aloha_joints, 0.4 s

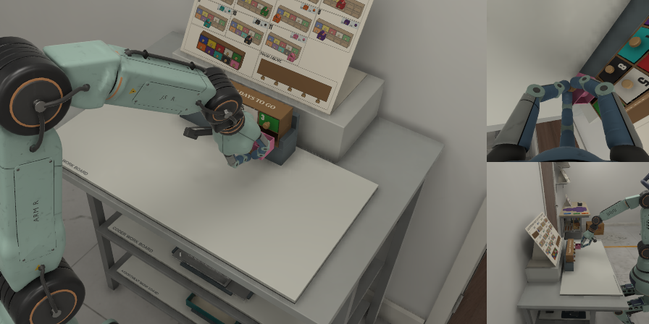R joints 12 -8 118 17 32 -28, 464 -58 887, 45 3 -89, 89 7 45, 5, tips 0 -5 145, 12 6 146, -12 5 146. Torso joints 60. Base. Camera -250 -589 1732, 57 43 -70, 63 -78 3
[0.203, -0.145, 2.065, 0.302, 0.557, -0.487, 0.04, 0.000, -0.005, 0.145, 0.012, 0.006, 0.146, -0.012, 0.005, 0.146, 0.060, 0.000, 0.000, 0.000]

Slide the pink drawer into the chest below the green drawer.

[0.205, -0.106, 2.019, 0.333, 0.571, -0.523, 0.00, 0.000, 0.000, 0.142, 0.001, 0.002, 0.141, -0.001, 0.002, 0.140, 0.060, 0.000, 0.000, 0.000]
